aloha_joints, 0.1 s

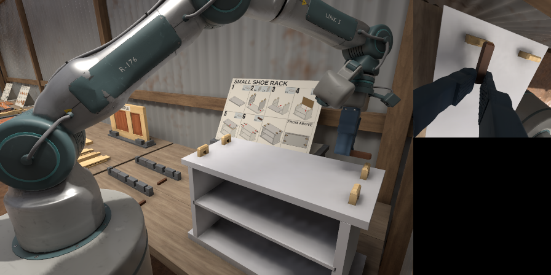R joints 54 48 62 -10 86 -121, 368 -533 1129, -31 12 -94, -88 33 33, 11. Torso joints 296. Base. Camera -238 -419 1361, 88 34 -33, 34 -94 -5
[0.937, 0.844, 1.089, -0.181, 1.493, -2.111, 0.12, 0.296, 0.000, 0.000, 0.000]

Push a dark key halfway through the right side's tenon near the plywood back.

[0.928, 0.839, 1.114, -0.178, 1.475, -2.099, 0.00, 0.296, 0.000, 0.000, 0.000]
